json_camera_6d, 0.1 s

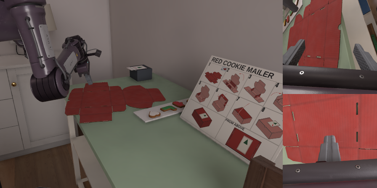R -251 -59 1134, 18 75 64, 16 62 -77, 0. L -462 -91 1244, 70 67 -23, -65 74 17, 94. Base. Camera 475, 0 -93 -37
{"right": {"position": [-0.251, -0.059, 1.134], "rotation": [0.971, -0.239, 0.010, 0.161, 0.618, -0.769], "gripper": 0.000}, "left": {"position": [-0.462, -0.091, 1.244], "rotation": [-0.287, -0.032, -0.957, -0.653, 0.738, 0.171], "gripper": 0.094}, "base": [0.000, 0.000, 0.000]}

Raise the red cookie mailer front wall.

{"right": {"position": [-0.226, -0.037, 1.174], "rotation": [0.969, -0.247, -0.003, 0.160, 0.636, -0.755], "gripper": 0.001}, "left": {"position": [-0.489, -0.048, 1.235], "rotation": [-0.319, 0.008, -0.948, -0.575, 0.794, 0.200], "gripper": 0.062}, "base": [0.000, 0.000, 0.000]}
